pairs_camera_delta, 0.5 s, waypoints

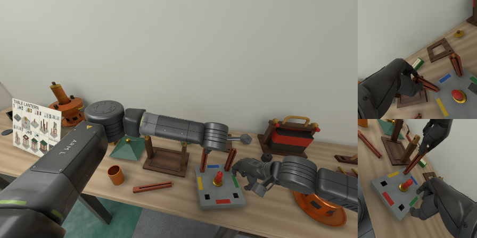R 241 241 531, 0 79 61, -42 -55 72, 27, tips 14 18 124, 15 77 125, 6 44 74, -10 40 66, -21 39 60. L 117 130 581, 0 76 65, -4 65 -76, 4, tips 15 -35 123, 15 -62 125, 7 -45 64, -10 -42 57, -21 -41 51. Base. Camera 657, 0 -80 -61

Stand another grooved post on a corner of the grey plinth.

R: position x=+0 y=+0 z=+1 rotation rx=+0.0 ry=-0.2 rz=+0.0 grip=+1 thumb thumb_x=+0 thumb_y=+0 thumb_z=+0 index index_x=+0 index_y=+0 index_z=+0 middle middle_x=+0 middle_y=+0 middle_z=+0 ring ring_x=+0 ring_y=+0 ring_z=+0 little little_x=+0 little_y=+0 little_z=+0 | L: position x=-2 y=+27 z=+11 rotation rx=-0.9 ry=-0.2 rz=+0.6 grip=-4 thumb thumb_x=+6 thumb_y=-40 thumb_z=-23 index index_x=+10 index_y=+44 index_z=-27 middle middle_x=+0 middle_y=+0 middle_z=-1 ring ring_x=-1 ring_y=-1 ring_z=-1 little little_x=+0 little_y=-1 little_z=-1 | base forward=+0 left=+1 turn_left=+0.0
